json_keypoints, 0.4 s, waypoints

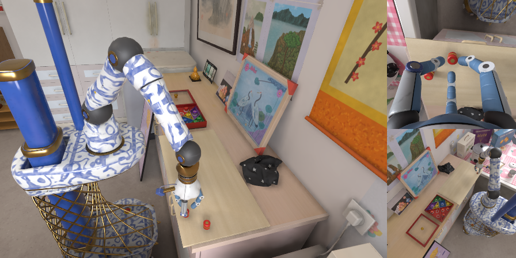R 344 -352 57, 0 0 -100, 41 91 1, 31, tips 0 -24 147, 21 12 147, -21 12 147. Base. Camera 223 -821 723, 22 79 -56, 97 -25 4
{"arm": {"points": [344.0, -352.4, 177.2, 333.9, -375.3, 57.1, 355.0, -328.5, 57.4], "thumb": [0.0, -23.6, 146.6], "index": [20.5, 11.7, 146.8], "middle": [-20.6, 11.9, 146.8]}, "base": [0.0, 0.0, 0.000]}

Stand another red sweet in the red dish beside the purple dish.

{"arm": {"points": [339.2, -348.8, 159.7, 329.7, -372.8, 39.8, 350.7, -326.4, 39.6], "thumb": [0.0, -23.2, 146.6], "index": [20.1, 11.3, 146.8], "middle": [-20.5, 11.5, 146.8]}, "base": [0.2, 0.1, 0.000]}
